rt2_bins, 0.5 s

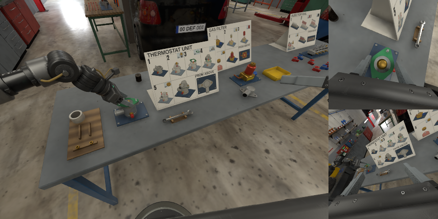R 390 -404 1211, 77 52 -38, 39 -85 -36, 110. L 612 112 981, 25 -52 -82, -90 -44 0, 66. Base. Head -7 48. Camera 128 -10 1429, 66 -8 -74, -12 -99 0

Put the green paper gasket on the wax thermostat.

0 128 128 128 128 128 128 0 128 128 121 128 128 128 106 128 128 128 128 128
